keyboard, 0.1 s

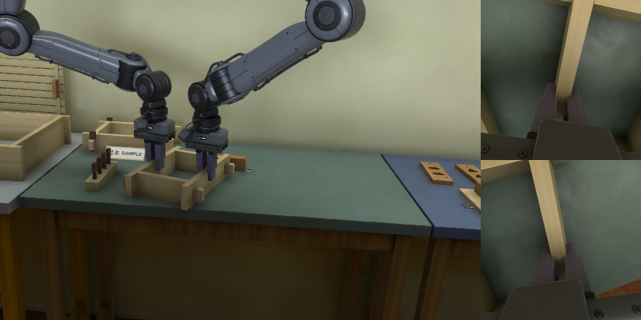R -60 437 1191, 3 99 11, 94 1 -34, 15. L -197 437 1243, 2 100 5, 94 0 -33, 15. Base. Camera 484, 2 31 95, 100 -6 0

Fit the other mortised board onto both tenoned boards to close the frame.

R> z15 L> z19
